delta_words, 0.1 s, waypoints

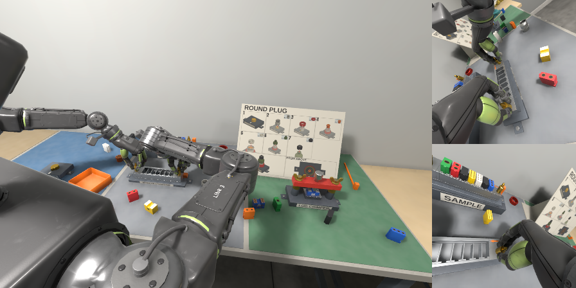R -137 518 640, -1 100 1, 61 0 79, 7, tips 13 34 124, 24 55 126, 6 56 125, -10 42 56, -22 41 51. L -312 518 659, 0 100 0, -100 0 -3, 6, tips 16 -34 124, 24 -54 125, 6 -57 125, -10 -43 56, -22 -42 51. Base. Camera 1463, 1 52 85, 100 -2 0

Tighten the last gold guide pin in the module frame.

R right 0 tipnear 1 cw 32 close 7t505514496i498493497m500496498r500500500l501499501 L up 1 away 1 cw 32 close 6t497488496i499507497m500507497r500500500l500500500 B500500500
